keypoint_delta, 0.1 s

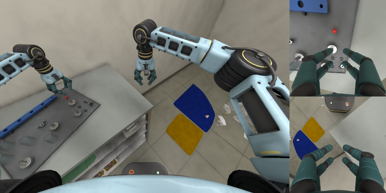R 3 358 383, 0 100 0, -100 0 -6, 24, tips 19 -20 131, 19 20 131, -19 20 131, -19 -20 131. L -466 435 389, 1 100 -1, 42 0 91, 24, tips 19 20 131, 19 -20 131, -19 -20 131, -19 20 131. Base. Head 0 52. Camera 552, 0 79 61, 100 0 0

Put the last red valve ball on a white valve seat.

R500500500495500500504500500t500499500i500500500m500500500r500500500 L460517505498500501498500501t500500500i500500500m500500500r500500500 B500500500
